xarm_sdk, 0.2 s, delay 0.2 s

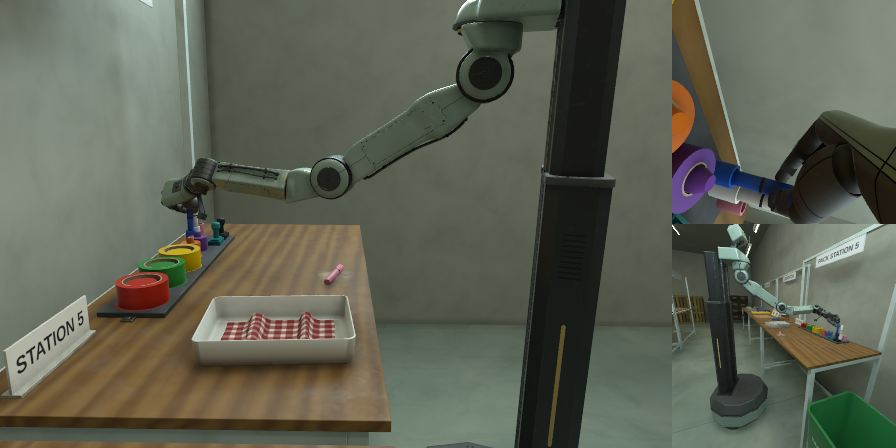R 928 -57 965, 26 -81 -52, 96 28 5, 2, tips 19 41 148, 21 70 150, 8 54 76, -13 51 68. Base. Camera -5 1141 1246, 34 -91 -22, -94 -35 1
arm.set_servo_cartesian([928.3, -57.0, 964.6, 174.8, 58.3, 101.7])
arm.set_gripper_position(16)
arm.move_thumb(19.5, 40.6, 148.5)
arm.move_index(21.4, 69.8, 150.4)
arm.move_middle(8.1, 54.0, 76.0)
arm.move_ring(-13.5, 51.2, 67.7)
base.move(0.0, 0.0, 0.0)

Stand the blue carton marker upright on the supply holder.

arm.set_servo_cartesian([928.5, -57.0, 965.3, 174.7, 58.2, 101.7])
arm.set_gripper_position(20)
arm.move_thumb(19.5, 39.6, 148.5)
arm.move_index(21.4, 70.8, 150.4)
arm.move_middle(8.0, 54.0, 75.9)
arm.move_ring(-13.4, 50.6, 67.7)
base.move(0.1, 0.0, 0.0)
